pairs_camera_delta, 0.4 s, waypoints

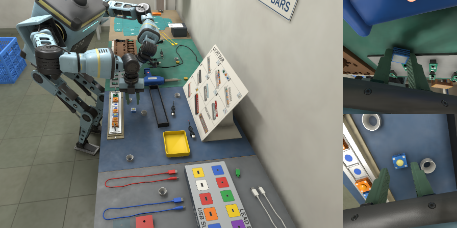R -188 -61 1133, -5 75 66, 100 0 8, 36. L -239 -254 1409, -56 51 66, -29 63 -72, 25. Base. Camera 770, 4 -75 -66

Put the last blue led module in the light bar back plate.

R: position x=-2 y=+28 z=+20 rotation rx=+0.0 ry=-0.1 rz=-0.3 grip=-1 | L: position x=+1 y=-13 z=-13 rotation rx=-0.1 ry=+0.6 rz=+0.4 grip=-5 | base forward=+0 left=+0 turn_left=+0.0
